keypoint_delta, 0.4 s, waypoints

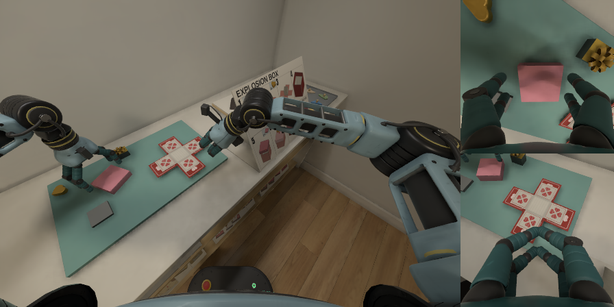R -76 359 345, -61 76 22, 34 0 94, 0, tips 19 -2 130, 19 7 131, -19 5 130, -19 -5 130. L -418 411 279, 0 100 0, 34 0 94, 92, tips 19 54 131, 19 -55 131, -19 -55 131, -19 55 131. Base. Camera 1280, 0 75 66, 100 0 0

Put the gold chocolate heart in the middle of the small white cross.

R500500500t500525483i500462469m500464470r500536470 L397483470498501475501501527t500488501i500513500m500514500r500487500 B500500500
